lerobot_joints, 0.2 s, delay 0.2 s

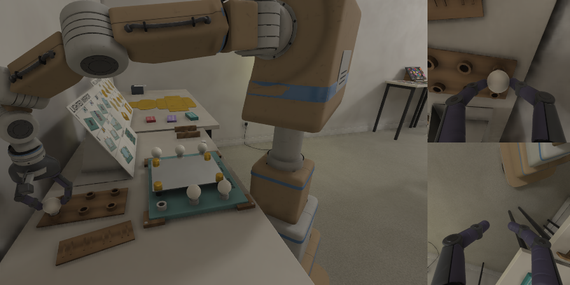R joints 124 70 -126 142 -79 3 87, 241 -379 172, 0 -1 -100, 33 95 0, 31, tips 0 -24 146, 0 24 147. L joints 86 58 -122 48 -48 27 -28, 421 587 53, 18 -11 -98, 49 87 0, 34, tips 0 25 146, 0 -26 147. Torso joints 548. Base. Camera -188 734 425, 52 -76 -39, -82 -57 1
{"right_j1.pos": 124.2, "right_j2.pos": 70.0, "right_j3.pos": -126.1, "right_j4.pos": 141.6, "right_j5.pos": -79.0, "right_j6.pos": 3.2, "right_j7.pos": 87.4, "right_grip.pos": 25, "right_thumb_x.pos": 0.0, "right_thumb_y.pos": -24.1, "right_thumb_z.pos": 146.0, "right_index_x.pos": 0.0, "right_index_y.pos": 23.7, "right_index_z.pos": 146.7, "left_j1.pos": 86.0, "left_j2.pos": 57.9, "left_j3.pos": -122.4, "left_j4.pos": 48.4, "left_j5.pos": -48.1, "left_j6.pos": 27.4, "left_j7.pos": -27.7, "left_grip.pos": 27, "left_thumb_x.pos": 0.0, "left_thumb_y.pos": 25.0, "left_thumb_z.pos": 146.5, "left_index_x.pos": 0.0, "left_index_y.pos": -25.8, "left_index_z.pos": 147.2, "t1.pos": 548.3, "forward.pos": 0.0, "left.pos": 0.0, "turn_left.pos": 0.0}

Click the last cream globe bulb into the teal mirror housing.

{"right_j1.pos": 124.2, "right_j2.pos": 70.0, "right_j3.pos": -126.1, "right_j4.pos": 141.6, "right_j5.pos": -79.0, "right_j6.pos": 3.2, "right_j7.pos": 87.4, "right_grip.pos": 25, "right_thumb_x.pos": 0.0, "right_thumb_y.pos": -23.6, "right_thumb_z.pos": 146.1, "right_index_x.pos": 0.0, "right_index_y.pos": 24.1, "right_index_z.pos": 146.5, "left_j1.pos": 86.7, "left_j2.pos": 58.2, "left_j3.pos": -122.5, "left_j4.pos": 48.8, "left_j5.pos": -48.7, "left_j6.pos": 27.3, "left_j7.pos": -27.9, "left_grip.pos": 12, "left_thumb_x.pos": 0.0, "left_thumb_y.pos": -0.5, "left_thumb_z.pos": 136.1, "left_index_x.pos": 0.0, "left_index_y.pos": 10.8, "left_index_z.pos": 130.9, "t1.pos": 548.3, "forward.pos": 0.0, "left.pos": 0.0, "turn_left.pos": 0.0}
